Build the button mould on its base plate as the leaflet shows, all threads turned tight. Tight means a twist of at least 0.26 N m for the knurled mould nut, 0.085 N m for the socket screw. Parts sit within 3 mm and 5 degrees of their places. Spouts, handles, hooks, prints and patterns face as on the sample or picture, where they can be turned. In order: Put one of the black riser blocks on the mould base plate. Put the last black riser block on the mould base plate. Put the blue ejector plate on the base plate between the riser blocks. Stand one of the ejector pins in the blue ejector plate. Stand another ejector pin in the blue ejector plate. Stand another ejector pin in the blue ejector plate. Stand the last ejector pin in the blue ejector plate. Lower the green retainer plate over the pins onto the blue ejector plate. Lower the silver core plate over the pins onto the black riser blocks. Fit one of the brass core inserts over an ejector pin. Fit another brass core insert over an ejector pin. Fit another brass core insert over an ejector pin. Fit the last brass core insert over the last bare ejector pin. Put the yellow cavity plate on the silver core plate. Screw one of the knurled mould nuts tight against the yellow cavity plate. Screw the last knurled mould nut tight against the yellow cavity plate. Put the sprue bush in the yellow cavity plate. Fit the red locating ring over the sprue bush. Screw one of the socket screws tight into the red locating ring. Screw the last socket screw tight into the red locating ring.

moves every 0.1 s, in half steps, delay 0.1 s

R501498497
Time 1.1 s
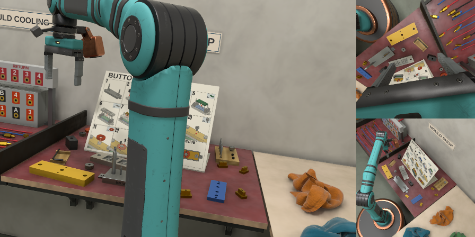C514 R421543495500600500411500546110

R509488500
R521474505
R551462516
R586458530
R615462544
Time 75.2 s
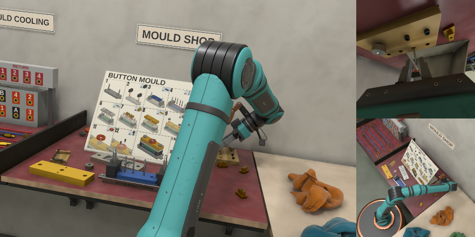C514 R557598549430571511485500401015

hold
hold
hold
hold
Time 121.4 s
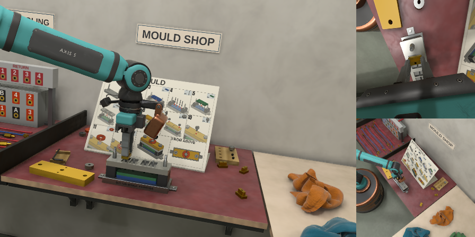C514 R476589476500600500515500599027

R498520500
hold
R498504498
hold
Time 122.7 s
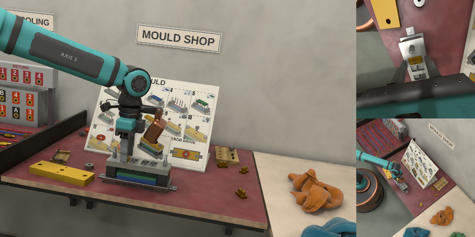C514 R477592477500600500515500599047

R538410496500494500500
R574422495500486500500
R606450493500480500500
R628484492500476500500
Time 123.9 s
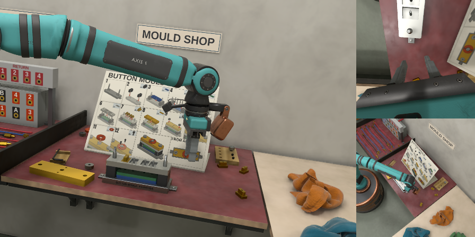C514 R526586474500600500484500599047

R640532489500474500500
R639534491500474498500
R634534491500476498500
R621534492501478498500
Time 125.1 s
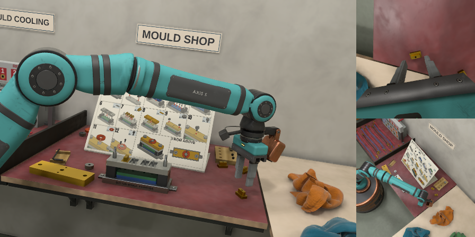C514 R566599471500600500460500592047

R498510499
R498524499
R500538500
R500544500
R498540499
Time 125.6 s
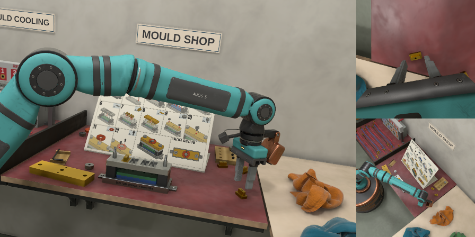C514 R566603472500600500460500592047

R496530498
R498516499
hold
hold
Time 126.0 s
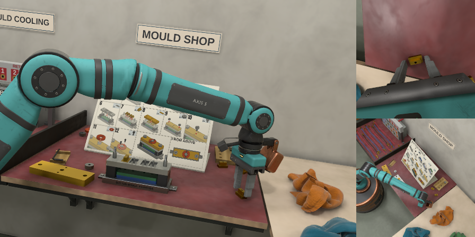C514 R566608471500600500460500592047

hold
hold
R496496498500500500460
R496496498500500500460
R496496498500500500462
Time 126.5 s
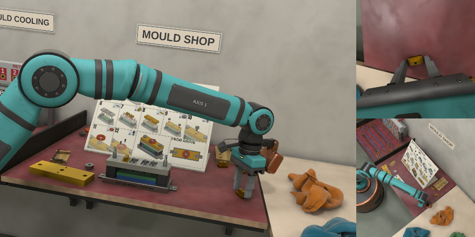C514 R566608472500600500460500592038

hold
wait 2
R492476499
R480454496500502500500
R453426488500508500500
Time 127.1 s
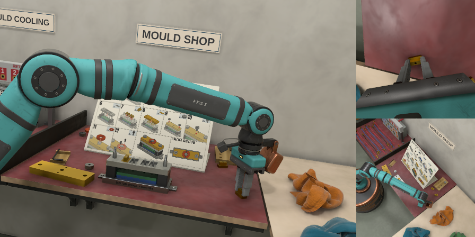C514 R565607471500600500461500592027

R422410479500516500500
R394406473500522500500
R376406471500524500500
R365414473500526500500
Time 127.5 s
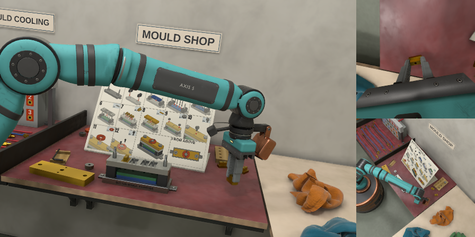C514 R554595469500600500468500595027

R359420476500526500500
R355428482500528500500
R353434488500528500500
R349444499502528500500
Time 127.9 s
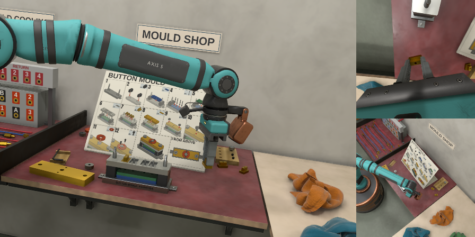C514 R533583465501600500481500598027

R346454511502528500500
R344468524500528502500
R344480534500530502500
R346494542500528502500
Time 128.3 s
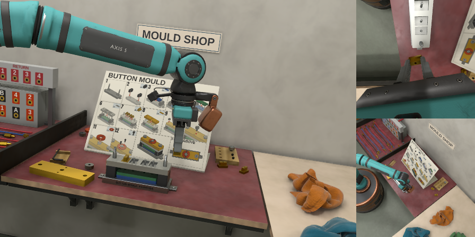C514 R510577467501600500496500600027

R351506544500528500500
R371526539500524500500
R396542532500518500500
R434548520500512502500
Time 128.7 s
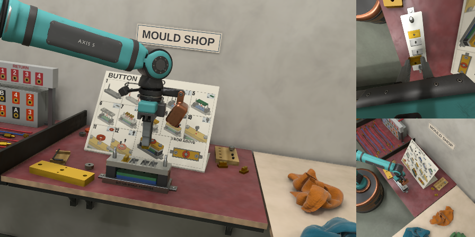C514 R489579473501600500511500599027

R463544511
R482528504
R492514501
hold
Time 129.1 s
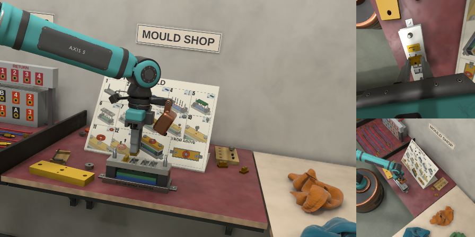C514 R482586476500600500515500599027

hold
hold
R500502500
R500508500
R500514500500502500500
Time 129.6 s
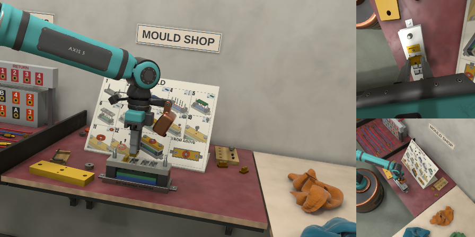C514 R483586476500600500515500599027

R498516498
R498522498
R498526498
R498526500
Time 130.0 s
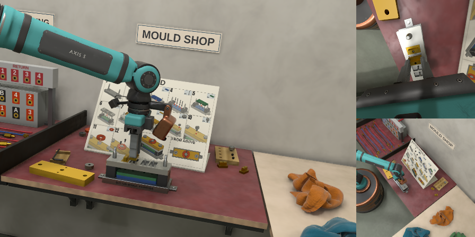C514 R483589476499600500516500599027

R498520500
R498512500
hold
hold
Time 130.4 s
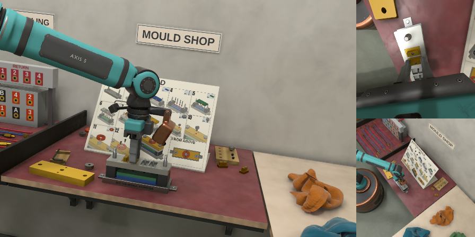C514 R483593476499600500516500599027

R498498498
hold
hold
R498498498502500498520
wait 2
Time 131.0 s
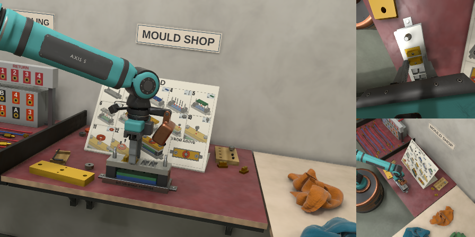C514 R483593476500600500516500599046

R498498500500500500500
R498486500
R500468502
R522452511500504500500
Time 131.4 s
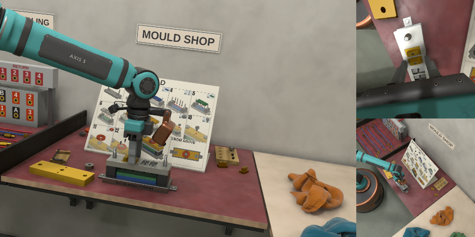C514 R483592476500600500516500599047

R557448525500510500500
R592456542500516500500
R617472553500520500500
R628484558500522500500
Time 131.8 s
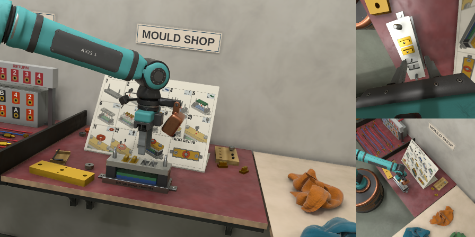C514 R491586480500600500521500598047

R633492560500524500500
R635496560500524500500
R634496561499524498500
R636496561499524498500
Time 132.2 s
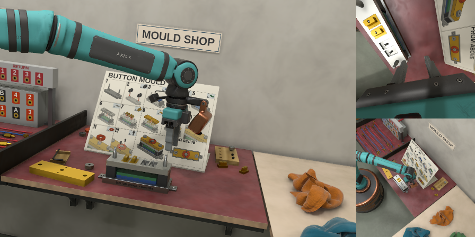C514 R512584489499600500533500595047

R635496562501522497500
R635498562502522499500
R636498561502522499500
R635498562500524500500
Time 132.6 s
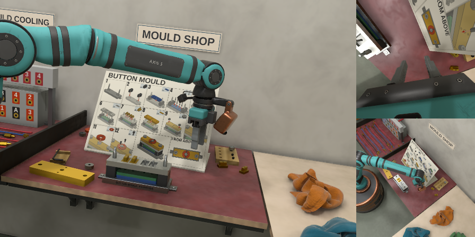C514 R533584498500600500544500590047

R636496561500524500500
R636498560499524498500
R635500560501524497500
R632510559501524497500
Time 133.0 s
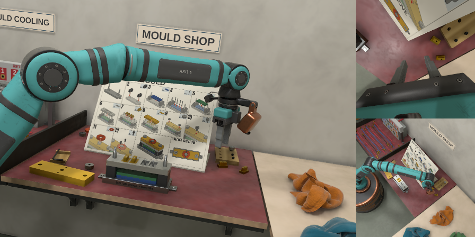C514 R554584508500600500555501584047

R626528557502522499500
R607550548500518500500
R578570536500514500500
R546570522
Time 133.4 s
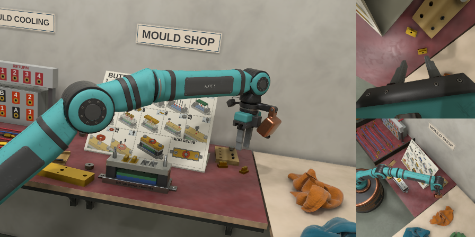C514 R573589517500600500564500577047

R522558510
R507538505
R501522502
hold
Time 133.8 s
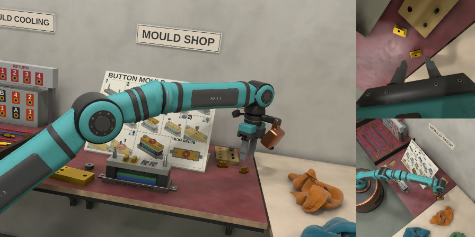C514 R578598519500600500566500575047

hold
hold
hold
R497510500
R496524501
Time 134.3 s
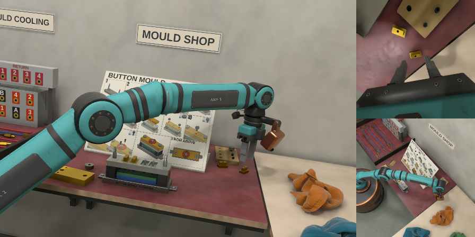C514 R578599519500600500566500575047

R496538501
R494544500
R496540498
R496530498
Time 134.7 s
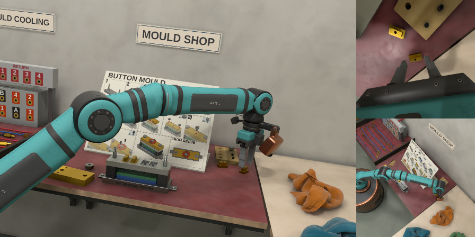C514 R578605519500600500566500575047

R497516500
hold
hold
hold
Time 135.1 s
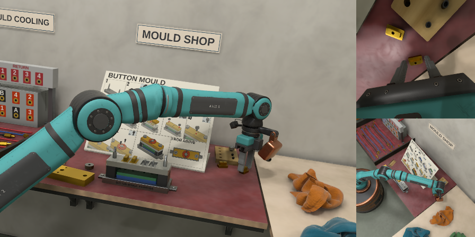C514 R578608519500600500566500575047

hold
R499496498500500500460
R499496498500500500460
R499496498500500500466
hold
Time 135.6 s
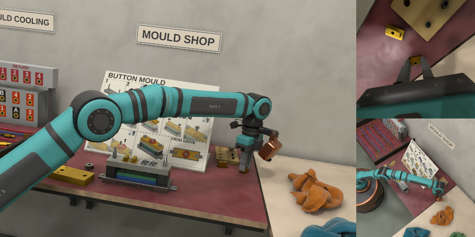C514 R578608519500600500566500575027

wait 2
R496478498
R490454495502498499500
R475422487502494499500
R458398476502486499500
R433388462500480500500
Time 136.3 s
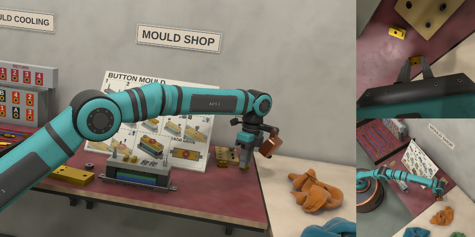C514 R577604518500600500565500576027

R416390453500474500500
R400400444500470500500
R391414439500468500500
R380432436500470500500
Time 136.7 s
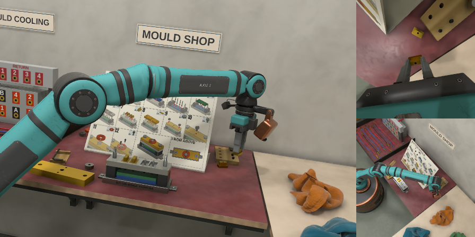C514 R566588512500600500556500583027

R373446434500472500500
R369460433500474500500
R366468431500476500500
R365476433498478501500
